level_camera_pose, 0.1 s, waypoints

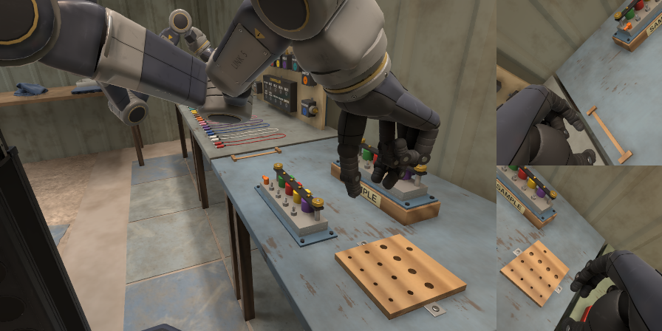R 137 171 320, 0 100 0, 88 0 48, 33, tips 15 23 124, 24 70 125, 7 71 125, -10 40 66, -22 39 59. L -86 171 981, 0 100 0, -99 0 -15, 14, tips 15 -26 124, 16 -67 126, 7 -43 74, -10 -40 66, -21 -39 59. Base. Camera 425, -2 41 91, 100 5 0
R534543330500600500588500548033t500500500i500500500m500500500r500500500l500500500 L478543495500600500401500485014t500500500i500500500m500500500r500500500l500500500 B500500500

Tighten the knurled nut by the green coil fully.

done
